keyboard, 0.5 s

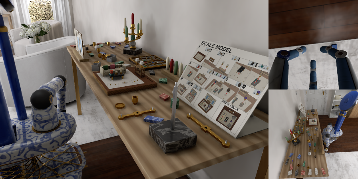R -583 1116 1514, 0 100 0, -97 0 25, 46, tips 0 -31 147, 27 15 147, -27 16 147. Base. Camera 1231, 0 40 92, 100 0 0

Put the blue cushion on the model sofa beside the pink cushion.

> a4 f1 e4
